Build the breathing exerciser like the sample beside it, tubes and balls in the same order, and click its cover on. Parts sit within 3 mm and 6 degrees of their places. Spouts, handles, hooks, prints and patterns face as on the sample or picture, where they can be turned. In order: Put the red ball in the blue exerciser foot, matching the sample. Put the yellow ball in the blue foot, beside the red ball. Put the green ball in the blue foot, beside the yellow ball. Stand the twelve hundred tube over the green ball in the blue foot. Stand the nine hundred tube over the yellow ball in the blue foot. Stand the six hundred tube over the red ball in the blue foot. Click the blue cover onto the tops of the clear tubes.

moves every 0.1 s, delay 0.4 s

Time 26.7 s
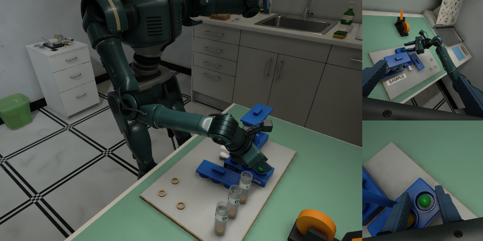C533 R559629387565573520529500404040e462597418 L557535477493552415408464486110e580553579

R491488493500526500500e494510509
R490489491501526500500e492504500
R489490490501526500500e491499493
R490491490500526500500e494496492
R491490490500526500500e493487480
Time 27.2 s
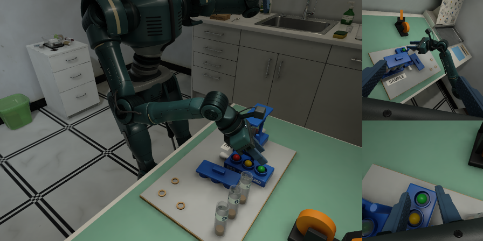C533 R556620385567573490485500401040e456604423 L557535477493552415408464486110e580553579

R491491490501526500500e491474466
R490492487500527500500e493465460
R489494487501527500500e500464467
R489494487501526500500e507468476
R490494487501526500500e513472484
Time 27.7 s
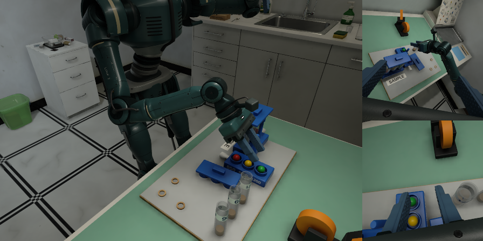C533 R550614380555573460442500419040e452602419 L557535477493552415408464486110e580553579

R490496487500526500500e516478491
R489497486500527500500e518482496
R489501487501525500500e517484498
R491506488501518500500e512487498
R493509491500511500500e505491498
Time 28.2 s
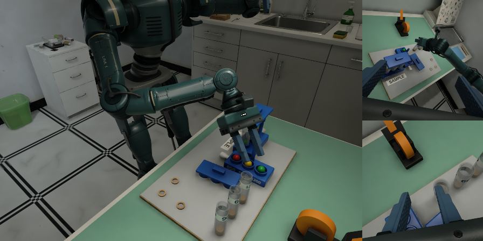C533 R545611373530574439410500456040e453586404 L557535477493552415408464486110e580553579

R496507495500505500500e502495498
hold
hold
hold
R501506498e500498499
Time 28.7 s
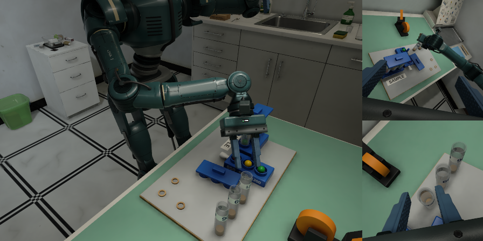C533 R540613367509574433401500487040e460578402 L557535477493552415408464486110e580553579

R501513495e499494497
R500518496e500494497
R500519498e500496498
R500516500e501498499
R500511500e501498500
Re500498500
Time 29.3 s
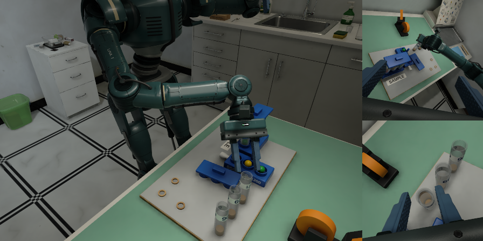C533 R540616365508574433401500488040e461576401 L557535477493552415408464486110e580553579

hold
hold
R500500500500500500484
hold
hold
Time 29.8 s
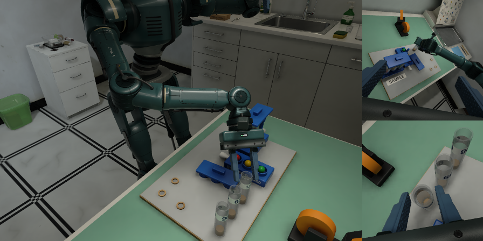C533 R540623365508574433401500488040e461575401 L557535477493552415408464486110e580553579

hold
hold
hold
R500493500e500493496
R501486500500499500500e500485493
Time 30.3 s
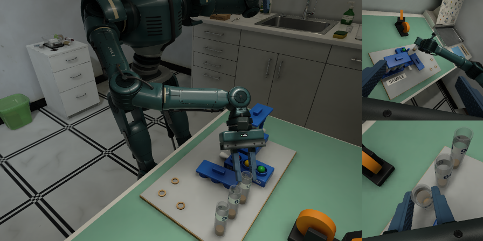C533 R540623365508574433401500488028e461575401 L557535477493552415408464486110e580553579

R502479501500495500500e494478489
R503477503500489500500e488477487
R505481506500481500500
R508486509500475500500
R510492511500473500500
R512494513500473500500
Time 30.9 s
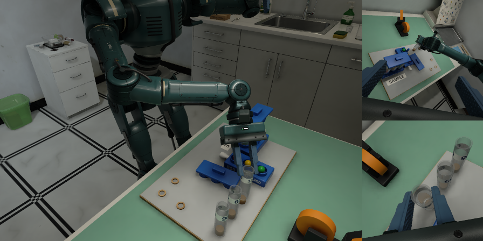C533 R540617365511574433401500483028e460569398 L557535477493552415408464486110e580553579

R512496513500472500500
R512496513500472500500
R511496513500473500500
R511495514500473499500
R510494514500473499500
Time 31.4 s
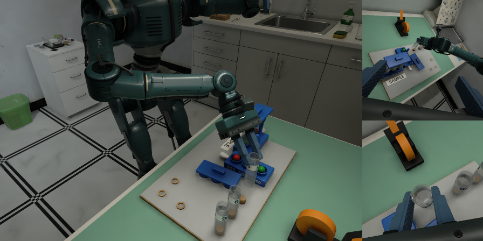C533 R545611371539574445419500441028e450564393 L557535477493552415408464486110e580553579

R510494513500473500500
R510494513500473501500
R510495514500472500500
R510496514500472500500
R511499514499474500500
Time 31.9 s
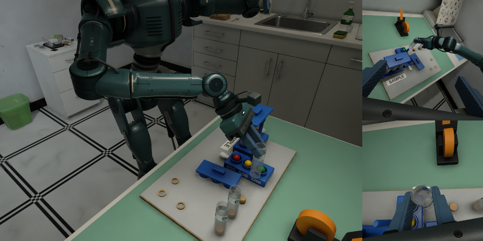C533 R551609378561573471457500410028e443561390 L557535477493552415408464486110e580553579

R512502513499480500500
R510505511500487500500
R505504507500494500500
R502502503
hold
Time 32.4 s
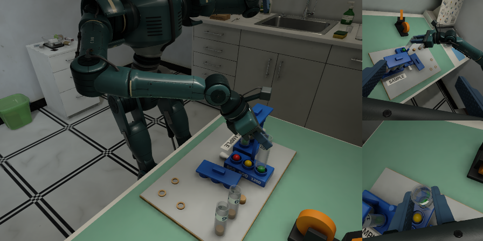C533 R557607385568574503505500400028e444559390 L557535477493552415408464486110e580553579

R500500500
hold
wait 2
R499500499
hold
hold
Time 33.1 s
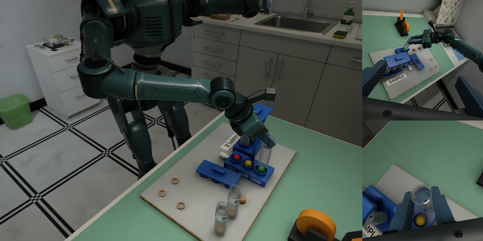C533 R559608388567574508512500401028e447561391 L557535477493552415408464486110e580553579

hold
R500504501
R499508501
R499510500
R499510499501500500500
R500510500
R500510500
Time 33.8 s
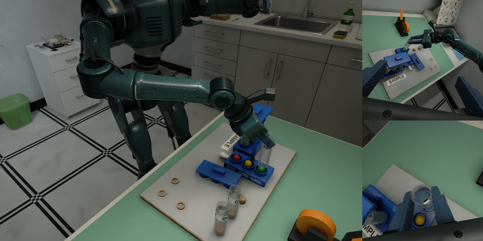C533 R558609387567574508512500401028e447561391 L557535477493552415408464486110e580553579

R500510500
R500511500
R500512500
R500513500
R500511500
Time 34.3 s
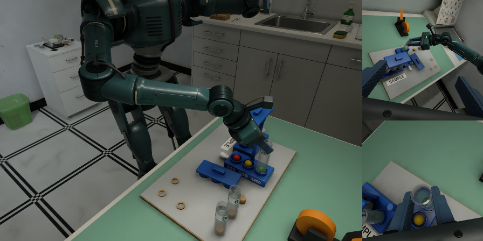C533 R558614387567573509512501401028e447563392 L557535477493552415408464486110e580553579

hold
hold
R499505500
R499502500500500501512
hold
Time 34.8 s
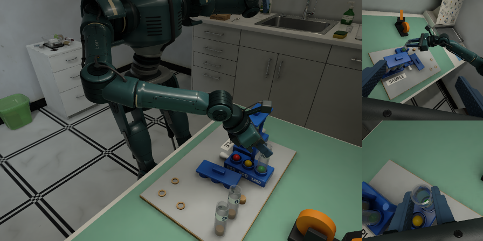C533 R558617387568573509512500401028e448565392 L557535477493552415408464486110e580553579

R500499500
hold
R500499500
hold
hold
R499492500
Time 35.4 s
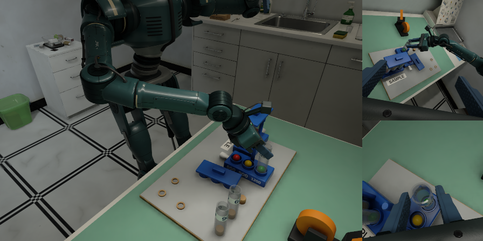C533 R558617388568573509512501401040e447565392 L557535477493552415408464486110e580553579

R497483499
R493474497500502500500
R489472494500506500500
R485479486501514500500
R482491480501521501500
R481499477501525501500
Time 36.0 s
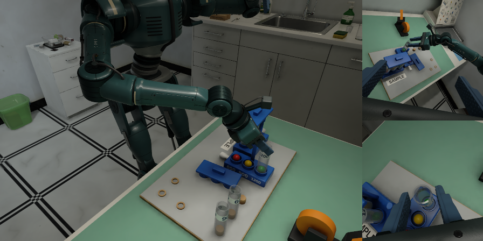C533 R557612387568573509512500401040e446563392 L557535477493552415408464486110e580553579

R481503477501525501500
R481504476501526501500
R481505476501527501500
R481504476501527501500e498500500
R481504477501526501500e500500500
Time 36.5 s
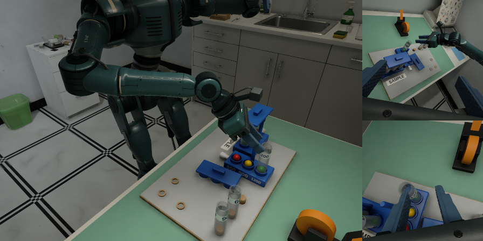C533 R550605380567574490485501401040e438558389 L557535477493552415408464486110e580553579

R481504476501527501500e503500500
R481505477501527501500
R482504476501526501500
R482505476501526501500
R481505476501527501500
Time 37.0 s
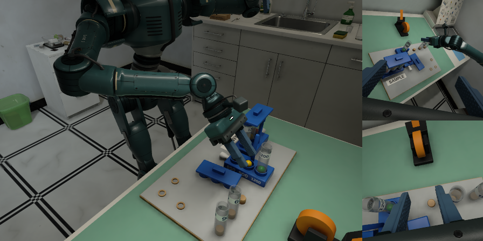C533 R538608366552575459437502422040e435558389 L557535477493552415408464486110e580553579

R481505477501527501500
R481506476501525501500
R481508476501522501500
R485509480501514501500
R489509487500507501500
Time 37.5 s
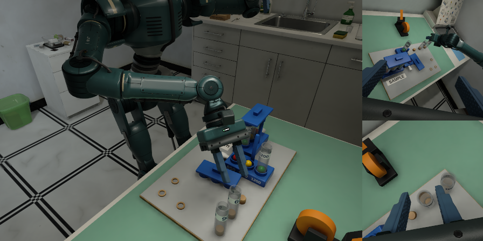C533 R528610353525577441408501461040e439560389 L557535477493552415408464486110e580553579

R494505493
R498502498
hold
hold
hold
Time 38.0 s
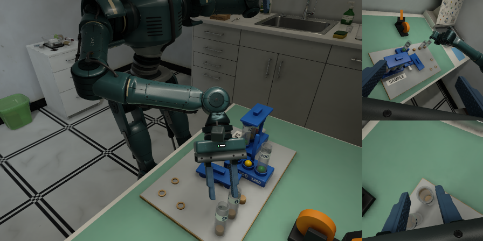C533 R521614343507578438401500488040e444561390 L557535477493552415408464486110e580553579

R501506498
R502513495
R501518496
R500518499
R500516500
R500511500
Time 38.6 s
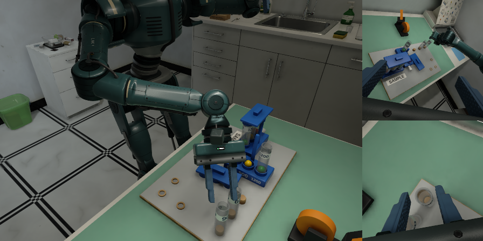C533 R521616342507578438401500488040e444562391 L557535477493552415408464486110e580553579

R500506500
hold
hold
R500499500500500500483
hold
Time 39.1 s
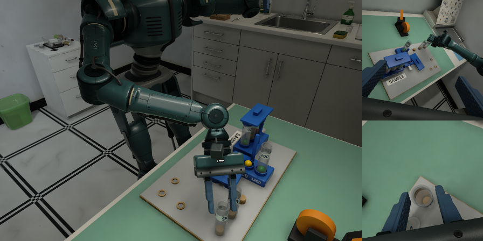C533 R521624341507578438401500488040e445565392 L557535477493552415408464486110e580553579

hold
R500500500
hold
hold
hold
hold
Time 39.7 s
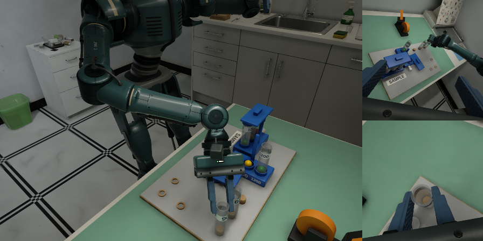C533 R521624341507578438401500488028e445566392 L557535477493552415408464486110e580553579

R500493500
R500486500
R500478502500498500500
R499474506500495500500
R497476516500488500500e479484493
R495483526500480500500e467488494
R496489532500475500500e464492496
R498492533500473500500
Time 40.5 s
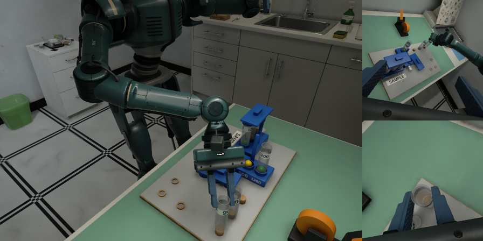C533 R521617342509578438401500486028e444564391 L557535477493552415408464486110e580553579

R504494533500473500500
R510495534501473500500
R515495532501473500500
R519494530500473500500
R521494528500473500500
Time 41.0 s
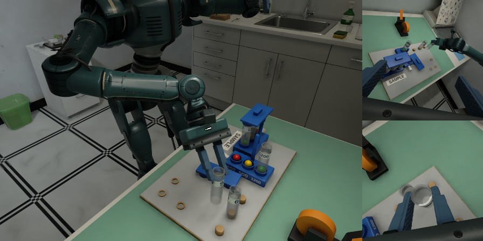C533 R519609357532578446414500449028e429558389 L557535477493552415408464486110e580553579

R522495527500473500500
R524497527500472500500
R525498526500472500500e512497499
R525500526500472499500e516497499
R525502525499473499500
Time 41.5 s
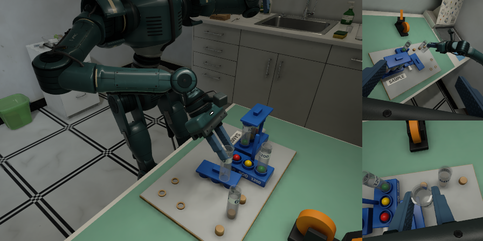C533 R528606373554578468449500414028e424556389 L557535477493552415408464486110e580553579

R526505525499476500500
R525507523500480500500
R520507518500487500500
R515505512500494500500
R508502506
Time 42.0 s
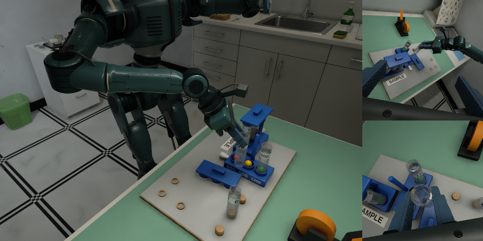C533 R542606387563577498497500400028e431556388 L557535477493552415408464486110e580553579

hold
hold
R500504500
R500508500
R500510500
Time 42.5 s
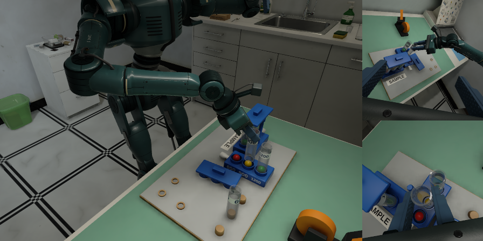C533 R550609394562578508512501401028e441558389 L557535477493552415408464486110e580553579

R500510500499500500500
R500510500
R500510500
R499510500
R499510500
R499513500
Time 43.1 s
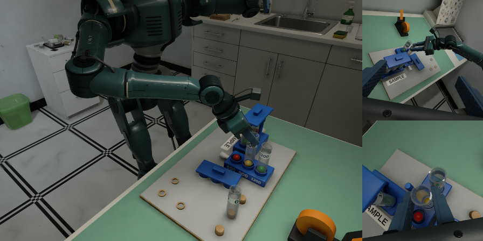C533 R550613394562578508513500401028e441560390 L557535477493552415408464486110e580553579

R500514500
hold
hold
hold
R499505500
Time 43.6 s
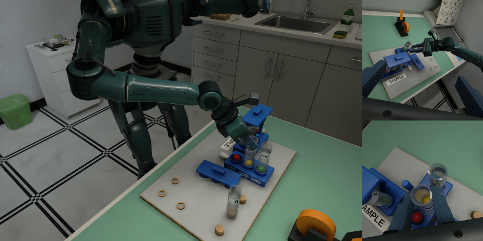C533 R550616394563577508512500401028e441562390 L557535477493552415408464486110e580553579

R499502500500500502512
R499501500
hold
hold
hold
hold
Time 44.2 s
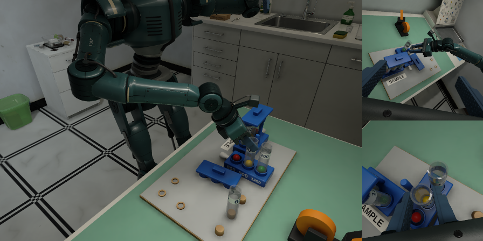C533 R550617394563577508513500401031e441562390 L557535477493552415408464486110e580553580

R498492500
R496484499
R494475497500503499500
R492472494500508499500e490485496
R491478488500515500500e489484496
R490489483500522500500
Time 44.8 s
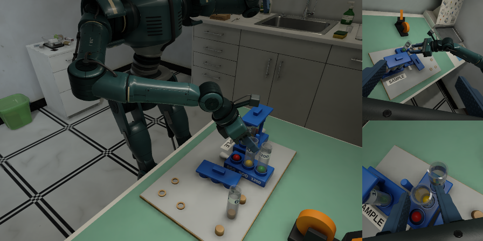C533 R550617394562578508513500401040e441561390 L557535477493552415408464486110e580553579

R490499480500525499500
R490502479500525499500
R490505480500525499500
R491504480499526499500
R491505480500526499500
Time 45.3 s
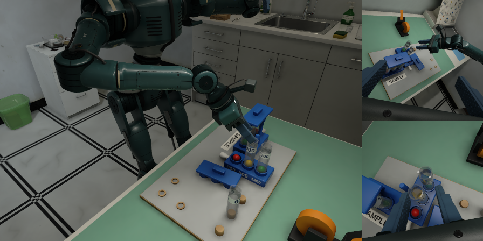C533 R545605389563578494492499400040e436555388 L557535477493552415408464486110e580553579

R491505479500526499500
R491505479500525499500
R491505479500525500500
R491505480499525500500
R491505480499526499500e517502503
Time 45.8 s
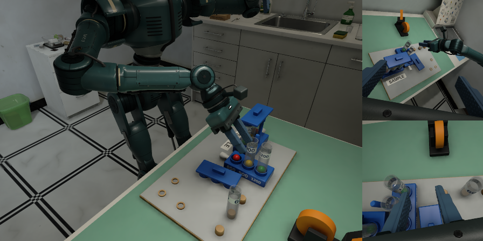C533 R540607378555576465448499415040e436557389 L557535477493552415408464486110e580553579

R491506480500526499500
R491505479500525499500
R490506479499525500500
R490507479499523500500
R492508482500516500500
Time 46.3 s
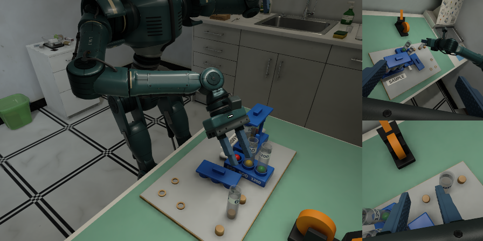C533 R535610367534575444415499447040e442560390 L557535477493552415408464486110e580553579

R494508487500508500500
R497505493
hold
R500500500
hold
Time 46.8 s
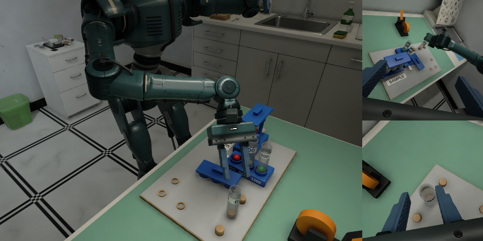C533 R531613356509575434401500486040e451563393 L557535477493552415408464486110e580553579

R500501499
R501506497
R502512496
R502517497
R500519499
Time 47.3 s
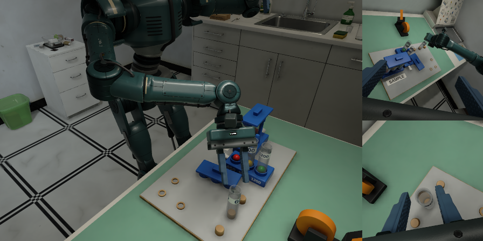C533 R530614354508574434401500488040e451563393 L557535477493552415408464486110e580553579

R500516500
R500511500
hold
hold
hold
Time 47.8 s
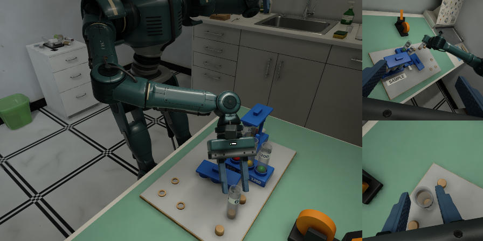C533 R530622353508574434401499488040e452566394 L557535477493552415408464486110e580553579

R500500500500500500483
hold
hold
hold
hold
hold
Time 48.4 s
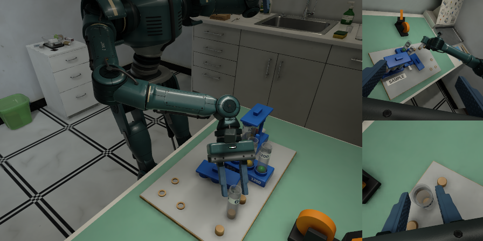C533 R530624353508574434401500488038e453567394 L557535477493552415408464486110e580553579

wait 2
R500493500
R500486500
R500479502500498500500
R501476506500494500500
R503478512500486500500
R504484519500479500500
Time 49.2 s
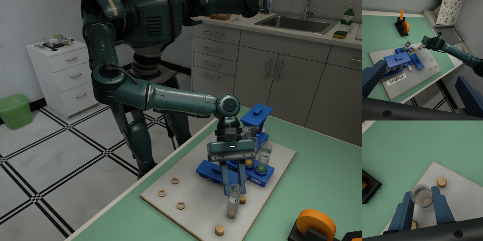C533 R530622353508574434401500488028e453567394 L557535477493552415408464486110e580553579

R504490523500475500500
R505494525500474500500e475492494
R505495525500474500500
R505495526500474500500
R505496525500474500500
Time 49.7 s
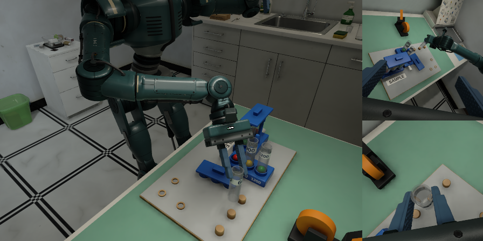C533 R531612358520574436405499469028e446562391 L557535477493552415408464486110e580553579

R505496525500474500500
R504495526500474500500
R504495526500473500500
R504495526500473500500
R504495525500474500500e493491499
